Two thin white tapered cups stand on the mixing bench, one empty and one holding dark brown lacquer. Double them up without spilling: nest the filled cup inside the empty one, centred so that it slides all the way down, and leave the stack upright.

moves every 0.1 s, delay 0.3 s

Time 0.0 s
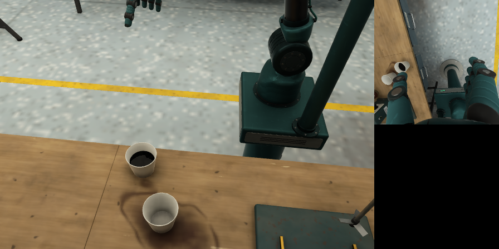C547 R466605463484598492527513595126t500424645i535574647m512574647r488574647l465574647

hold
R501503494500498501500t500503500i500496500m500496500r500496500l500496500
R502508485500496503500t500507500i500493500m500493500r500493500l500493500
R504516473501492505500t500510500i500491500m500491500r500491500l500491500
R506522462502489507500t500506500i500501500m500501500r500501500l500501500
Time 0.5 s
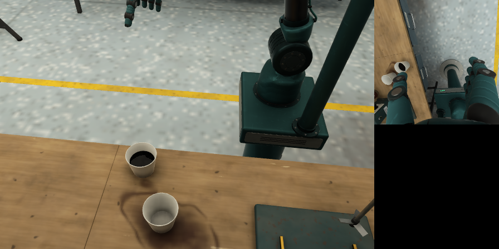C547 R466605462484598492527513595126t500424645i535573647m512573647r488573647l465573647

R507525456502487508500t500509502i500498501m500498501r500498501l500498501
R507526454501487508500t500497499i500499499m500499499r500499499l500499499
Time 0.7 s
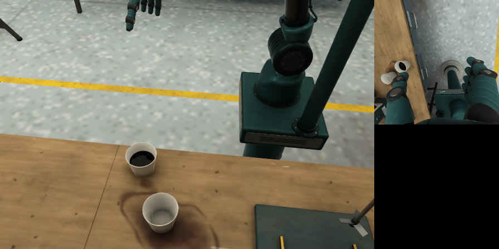C547 R467609456481598491521513597117t500431645i535566647m512566647r488566647l465566647

R507527455501487508500t500500499i500497499m500497499r500497499l500497499
R507527455501486508500t500501498i500497499m500497499r500497499l500497499
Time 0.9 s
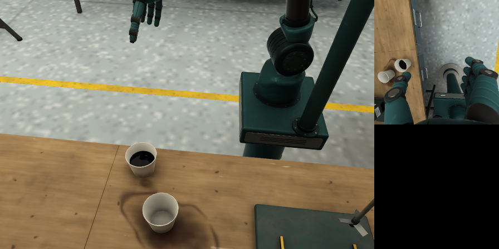C547 R468614447476597491511512599115t500434646i535568647m512568647r488568647l465568647

R506527455501486509500i500497500m500497500r500497500l500497500
R506528455501487509500t500505501i500497501m500497501r500497501l500497501
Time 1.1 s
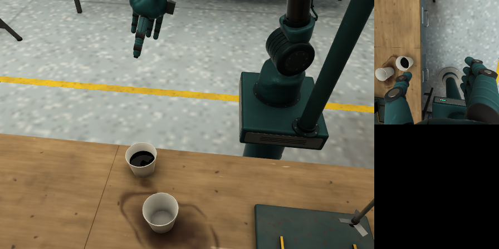C547 R469620438472595489501512599113t500433645i535565647m512565647r488565647l465565647

R506529455501487508500t500518503i500492502m500492502r500492502l500492502
R506529456501486508500t500501500i500499500m500499500r500499500l500499500
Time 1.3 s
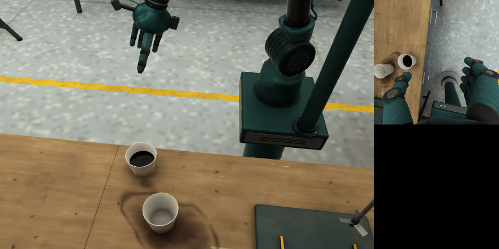C547 R471625428467594487490510599109t500435645i535563647m512563647r488563647l465563647

R505530456501486508500t500505501i500498500m500498500r500498500l500498500
R504530457501487509500t500512500i500495500m500495500r500495500l500495500
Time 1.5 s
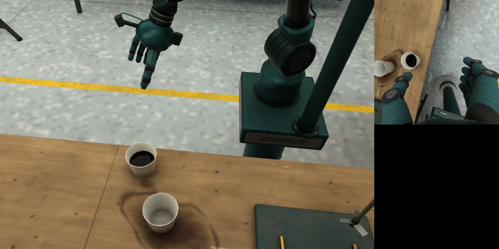C547 R471630421464592485483509598106t500437645i535562647m512562647r488562647l465562647

R503533458501487509500t500495498i500502499m500502499r500502499l500502499
R503534459501486508500t500493498
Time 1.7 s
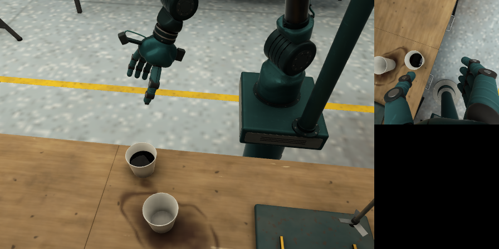C547 R473636412460590483472506596099t500442646i535559648m512559648r488559648l465559648

R501535463501487508500
R499535467501488508500
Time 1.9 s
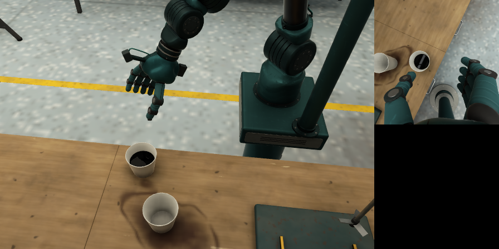C547 R473644401456587479461502592092t500446646i535557647m512557647r488557647l465557647

R498531475500490506500
R497523486500493504500
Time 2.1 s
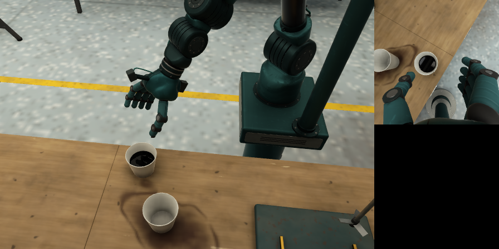C547 R474652392453585475452499588102t500439645i535560647m512560647r488560647l465560647

R497514494500496503500
R498508498
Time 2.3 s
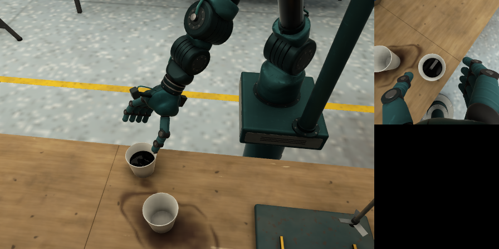C547 R473658387451583472445496584104t500438645i535561646m512561646r488561646l465561646

R499503499
hold
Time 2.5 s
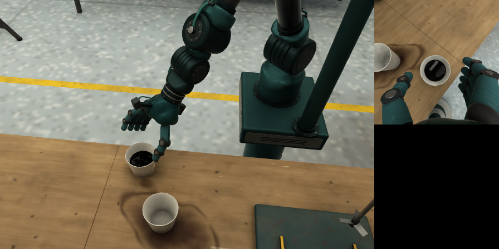C547 R472662385450582471443495582105t500437644i535561646m512561646r488561646l465561646

hold
hold
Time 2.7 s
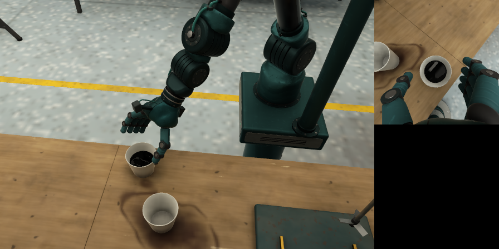C547 R472662385450581470443494582105t500437644i535561646m512561646r488561646l465561646

hold
R497507499
R495514497t500504500i500498500m500498500r500498500l500498500
R493520495i500499500m500499500r500499500l500499500
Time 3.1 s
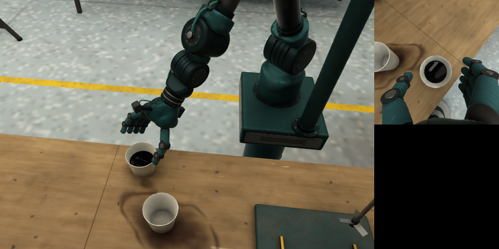C547 R472663385450581470443495582105t500437644i535561646m512561646r488561646l465561646

R493521494t500508501i500497501m500497501r500497501l500497501
R494518495t500501500i500497500m500497500r500497500l500497500
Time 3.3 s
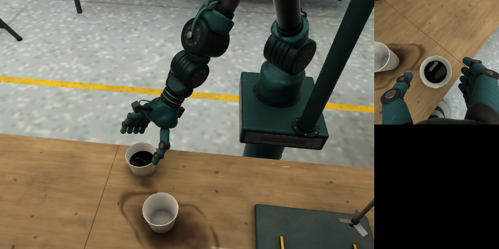C547 R471664384450581470443495582105t500437644i535561646m512561646r488561646l465561646

R496513496t500503501
R497507498t500509501i500496500m500496500r500496500l500496500
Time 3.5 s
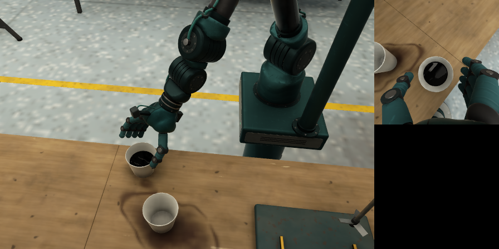C547 R470669383450582470443495582101t500440644i535560646m512560646r488560646l465560646

Rt500498500i500499500m500499500r500499500l500499500
Rt500498499i500501500m500501500r500501500l500501500
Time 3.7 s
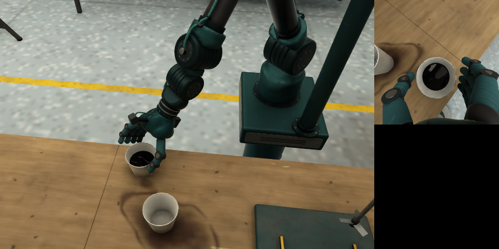C547 R469672382450582471443495582098t500442645i535558647m512558647r488558647l465558647

Rt500497499i500498500m500498500r500498500l500498500
Rt500502499i500495500m500495500r500495500l500495500
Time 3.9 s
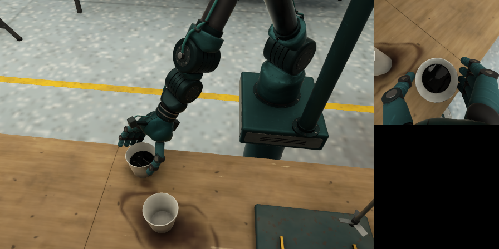C547 R468673382450581470443495582093t500445645i535556647m512556647r488556647l465556647

Rt500507500i500491500m500491500r500491500l500491500
Rt500510500i500490500m500490500r500490500l500490500
Rt500510500i500489500m500489500r500489500l500489500
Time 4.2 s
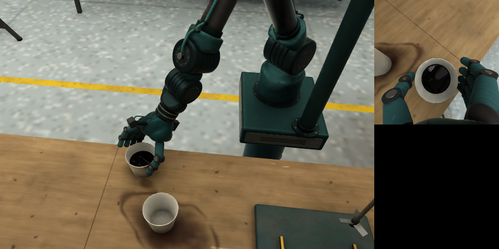C547 R468673382450581470443495582095t500442645i535555647m512555647r488555647l465555647

Rt500508500i500489500m500489500r500489500l500489500
Rt500498500i500501500m500499500r500499500l500501500
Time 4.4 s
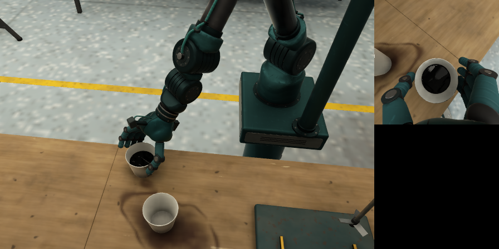C547 R468673382450581470443495582089t500444645i535551647m512551647r488551647l465551647

Rt500504500i500501500m500499500r500498500l500501500
Rt500512500i500499500m500497500r500496500l500499500
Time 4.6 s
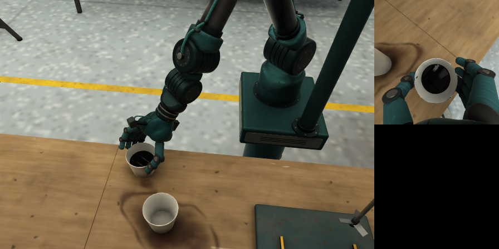C547 R468673382450581470443495582078t500449645i535543647m512545647r488545647l465543647

Rt500515500m500495500
Rt500517499i500493499m500490499r500490499l500493499
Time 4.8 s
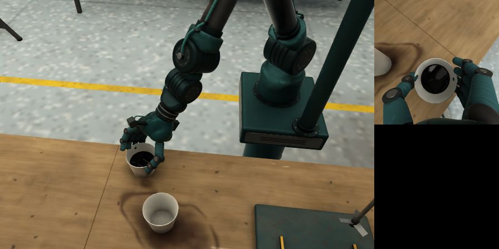C547 R468673382450581470443495582079t500447645i535542647m512545647r488545647l465542647

Rm500488499r500488499l500493499
Rr500487499
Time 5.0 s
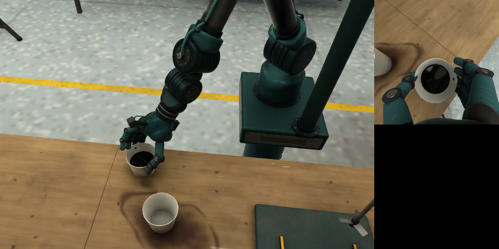C547 R468673382450581470443495582078t500449645i535542647m512545647r488545647l465542647

Ri500498500
hold
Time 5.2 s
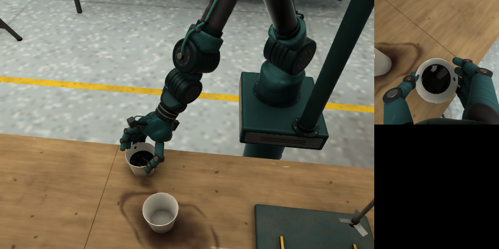C547 R468673382450581470443495582077t500451645i535539646m512546647r488546647l465541647

hold
R500499500
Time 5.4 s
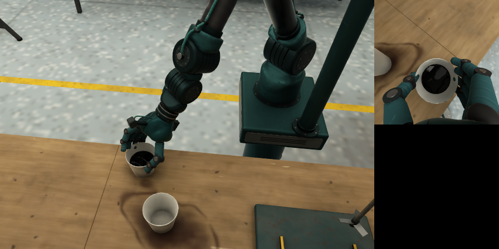C547 R468673382450581470443494582076t500451644i535536646m512546647r488546647l465540646

R500497500
R501493499
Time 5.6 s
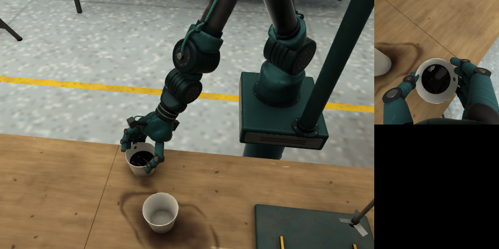C547 R468673382450581470443494582076t500451644i535535646m512546647r488546647l465540646

R501488498
R502481495500499500500
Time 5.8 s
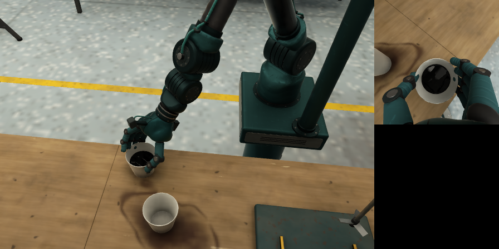C547 R468673382450581471443494582076t500451644i535535646m512546647r488546647l465540646

R504474490
R507469483500498500500
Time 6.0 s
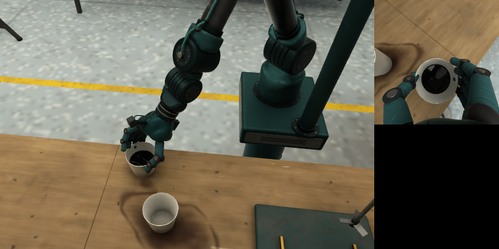C547 R469672382450581470443495582076t500451644i535535646m512546647r488546647l465540646

R509468476500497500500
R512469469500496500500
